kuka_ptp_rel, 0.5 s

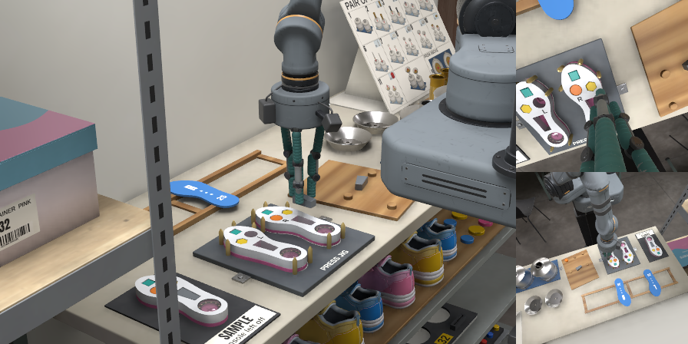R joints 64 -91 43 124 -4 15 0, 400 -2 73, -1 0 -100, 40 -92 0, 22. Torso joints 877. Camera -386 1154 740, 55 -73 -41, -80 -60 -2

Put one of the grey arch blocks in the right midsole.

PTP_REL {A1 -1.58, A2 -2.91, A3 3.18, A4 0.09, A5 2.62, A6 -3.72, A7 -1.63}
GRIP(17.3)
